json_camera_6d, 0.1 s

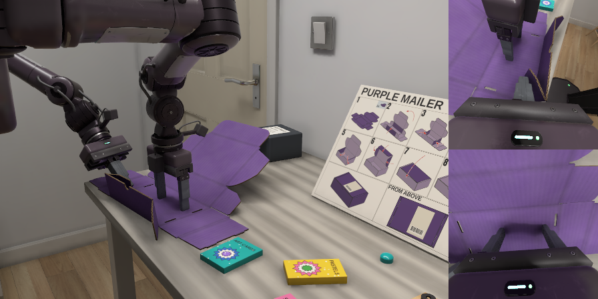R -117 111 1052, 4 95 31, 65 21 -73, 80. L -229 82 1096, 58 78 -24, -64 24 -73, 0. Base. Camera 1269, -2 -96 -30
{"right": {"position": [-0.117, 0.111, 1.052], "rotation": [0.760, -0.236, 0.606, 0.649, 0.212, -0.731], "gripper": 0.080}, "left": {"position": [-0.229, 0.082, 1.096], "rotation": [0.509, -0.577, -0.639, -0.639, 0.244, -0.729], "gripper": 0.000}, "base": [0.000, 0.000, 0.000]}

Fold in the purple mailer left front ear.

{"right": {"position": [-0.117, 0.122, 1.054], "rotation": [0.754, -0.238, 0.613, 0.656, 0.209, -0.725], "gripper": 0.080}, "left": {"position": [-0.236, 0.072, 1.125], "rotation": [0.517, -0.555, -0.652, -0.653, 0.237, -0.719], "gripper": 0.000}, "base": [0.000, 0.000, 0.000]}
